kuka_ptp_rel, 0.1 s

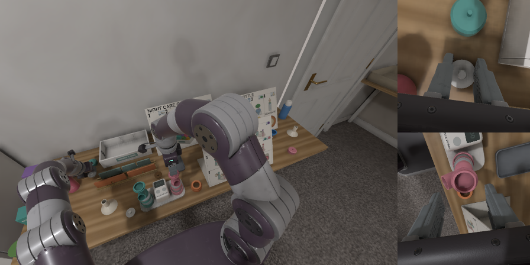R joints -21 5 27 101 0 46 114, 393 -61 248, 2 0 -100, 100 -5 2, 58. L joints 18 75 3 55 24 22 141, 674 357 33, 46 -1 -89, 0 -100 1, 31. Torso joints 753. Base. Camera 18 -29 811, 65 -27 -71, -38 -93 0

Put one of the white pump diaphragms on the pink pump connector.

L: PTP_REL {A1 -0.01, A2 0.14, A3 -0.16, A4 -0.11, A5 -0.37, A6 0.22, A7 0.37}
L: GRIP(28.3)
